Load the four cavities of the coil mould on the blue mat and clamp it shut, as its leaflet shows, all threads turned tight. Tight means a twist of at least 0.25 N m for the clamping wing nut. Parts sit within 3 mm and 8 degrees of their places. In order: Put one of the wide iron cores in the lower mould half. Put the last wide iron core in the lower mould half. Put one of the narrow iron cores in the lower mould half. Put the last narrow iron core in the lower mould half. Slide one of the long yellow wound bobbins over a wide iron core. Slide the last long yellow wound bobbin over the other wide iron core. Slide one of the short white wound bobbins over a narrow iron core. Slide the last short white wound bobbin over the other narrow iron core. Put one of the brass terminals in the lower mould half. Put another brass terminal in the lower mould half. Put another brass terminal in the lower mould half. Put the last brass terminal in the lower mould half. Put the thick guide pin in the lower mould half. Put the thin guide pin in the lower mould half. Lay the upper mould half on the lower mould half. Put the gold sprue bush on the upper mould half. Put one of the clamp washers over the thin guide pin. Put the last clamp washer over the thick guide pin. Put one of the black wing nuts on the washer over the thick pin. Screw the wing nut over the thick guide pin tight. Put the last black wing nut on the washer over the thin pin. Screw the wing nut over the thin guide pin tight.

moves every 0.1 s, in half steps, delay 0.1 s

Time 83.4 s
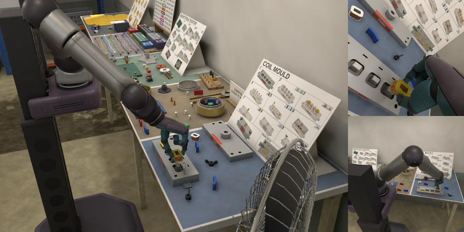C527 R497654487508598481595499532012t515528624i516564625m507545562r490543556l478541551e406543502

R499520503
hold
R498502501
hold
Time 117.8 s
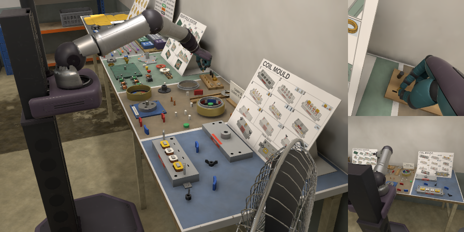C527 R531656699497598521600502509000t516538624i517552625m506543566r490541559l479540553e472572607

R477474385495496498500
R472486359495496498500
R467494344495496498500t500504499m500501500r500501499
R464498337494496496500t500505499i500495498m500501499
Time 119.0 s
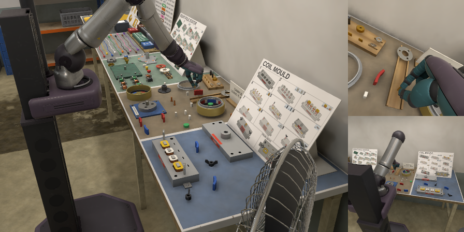C527 R517653629503599513599495516000t515539624i517552625m506545563r490543557l478542551e462538565

R464500337495496498500t500502499i500496499e447476391
R465500339495496498500m500500501r500500501l500500501e440482388
R467498338494496496500t500503499m500500502r500499502l500499502e433488386
R464500337494496496500t501504499e426494384
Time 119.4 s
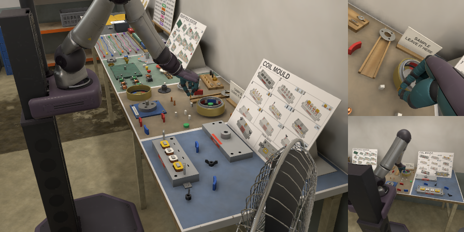C527 R510653599505599510598493519000t515538624i517552625m507545564r490543557l478541552e451534542

R464500337494496496500e418498387
R464500337495496498500e408504388
R465500339495494498500
R465500339494494496500
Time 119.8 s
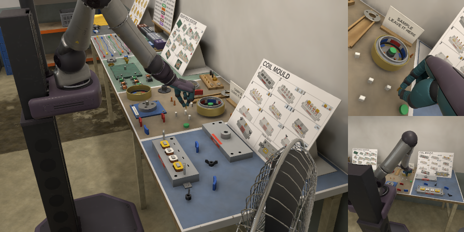C527 R505653572507600507597492522000t515538624i517552625m507545565r490542558l478541553e436534524

R465498339494494496500
R465498339494496496500
R467498338494496496500
R467502344494496496500
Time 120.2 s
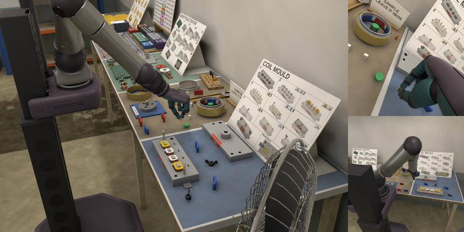C527 R499653546509600504596490525000t515538624i517552625m507545565r490542558l478541553e417537510

R471508362
R475516386495498498500
R482526424
R488532453
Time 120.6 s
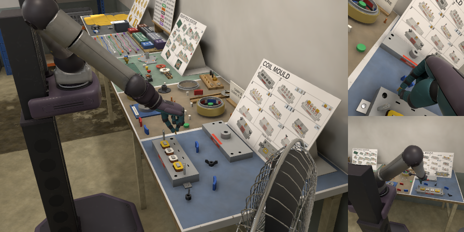C527 R495655526511599501596489527000t515538624i517552625m507545565r490542558l478541553e404543501

R495532479
R499524492
hold
R499506503
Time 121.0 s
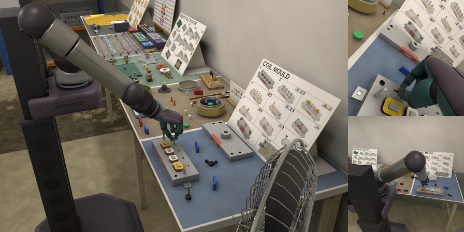C527 R494659523511599501596489527000t515538624i517552625m507545565r490542558l478541553e403547499

hold
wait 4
R499498503
R499500504
hold
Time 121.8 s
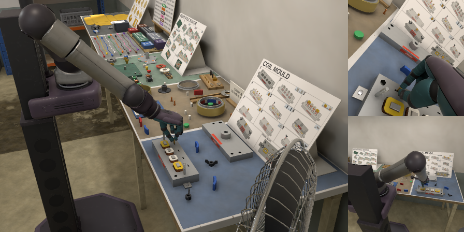C527 R494660523511599501596489527000t515538624i517552625m507545565r490542558l478541553e404548498

hold
hold
hold
R501498502499504504500
R501498502500508506500
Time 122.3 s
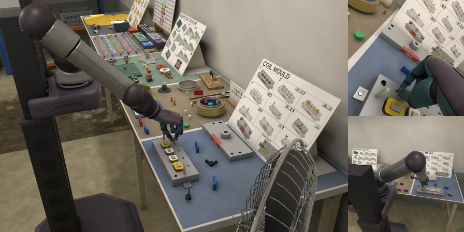C527 R494660523510599501596490526000t515538624i517552625m507545565r490542558l478541553e404548498

R503500503500510511500
R501500504500512511500
R501500502
R500502500
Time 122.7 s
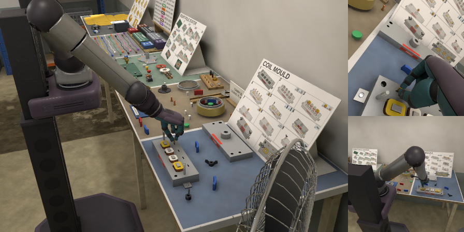C527 R494660523505600500598495521000t515538624i517552625m507545565r490542558l478541553e409544502

R498504501
R498504501
R499504503503500501500
R499504503505500502500
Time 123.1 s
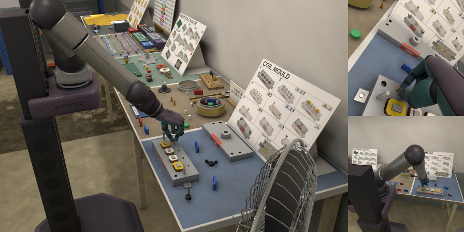C527 R494661523504600501598496520000t515538624i517552625m507545565r490542558l478541553e411543503

R501504497515500506500
R502504493524500509500
R502504489532500512500
R502504489536500513500e496532476
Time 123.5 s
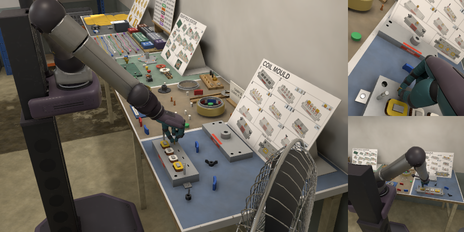C527 R494662523500599512598498519000t515538624i517552625m507545565r490542558l478541553e410546500

R502506493527500510500
R501508497
R500508500
R499508503
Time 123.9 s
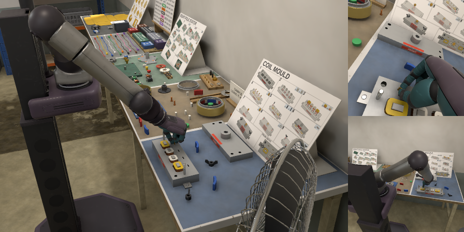C527 R495663522496597523598499519000t515538624i517552625m507545565r490542558l478541553e410549498

hold
Rt500505499i501495498m500500501
R501498502t500507498i501493497
Rm500500499r500500499l501501499
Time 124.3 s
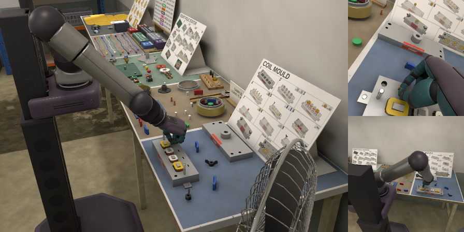C527 R495663522496597523598499519000t515539624i517552625m507545566r490542558l478541553e410550498

Rm500500498
R498500501r500501498
R498500501
hold
